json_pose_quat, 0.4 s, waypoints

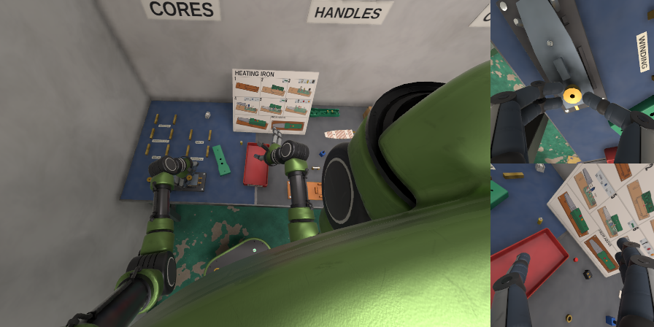R 480 -350 152, 78 -25 -58, 19 -77 60, 126, tips 0 -75 146, 12 74 147, -12 74 147. L 538 18 49, -2 2 -100, 50 -87 -3, 25, tips 0 23 130, 12 -20 131, -12 -20 130. Base. Head -28 63. Camera 87 -31 945, 39 -21 -89, -48 -88 0
{"right": {"position": [0.480, -0.350, 0.152], "rotation": [0.249, 0.858, 0.226, 0.388], "gripper": 0.126, "thumb": [0.000, -0.075, 0.146], "index": [0.012, 0.074, 0.147], "middle": [-0.012, 0.074, 0.147]}, "left": {"position": [0.538, 0.018, 0.049], "rotation": [0.012, -0.966, -0.258, 0.005], "gripper": 0.025, "thumb": [0.000, 0.023, 0.130], "index": [0.012, -0.020, 0.131], "middle": [-0.012, -0.020, 0.130]}, "base": [0.000, 0.000, 0.000], "head": [-0.497, 1.104]}

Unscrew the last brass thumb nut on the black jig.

{"right": {"position": [0.480, -0.351, 0.151]}, "left": {"position": [0.539, 0.017, 0.049], "rotation": [0.006, -0.970, 0.244, -0.002], "gripper": 0.027, "thumb": [0.000, 0.023, 0.129], "index": [0.012, -0.021, 0.131], "middle": [-0.012, -0.021, 0.130]}}
